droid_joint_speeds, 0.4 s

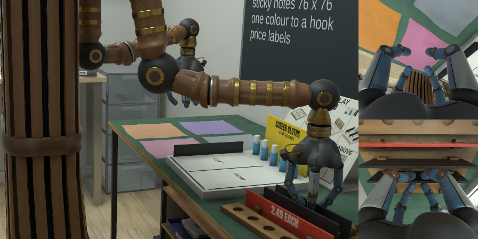R joints -5 5 34 87 -3 -91 -84, 524 -456 62, 1 0 -100, 58 82 1, 26, tips 0 -22 179, 23 0 178, 0 23 179, -23 0 179. L joints 9 -6 4 115 0 -108 152, 470 330 178, 0 0 -100, 97 -26 0, 60, tips 0 40 179, 40 0 179, 0 -40 179, -40 0 179. Torso joints 642. Base. Camera -239 -1459 548, 35 91 -23, 94 -35 4

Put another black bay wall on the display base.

[0.00, 0.00, 0.00, 0.00, 0.00, 0.00, 0.00, 0.92, 0.000, 0.012, 0.000, -0.011, 0.000, 0.002, 0.000, -0.014, 0.001, 0.014, 0.000, 0.000, 0.00, 0.00, 0.00, 0.00, 0.00, 0.00, 0.00, 0.69, 0.000, 0.000, 0.000, 0.000, 0.000, 0.000, 0.000, 0.000, 0.000, 0.000, 0.000, 0.000, 0.000, 0.000, 0.000, 0.000]
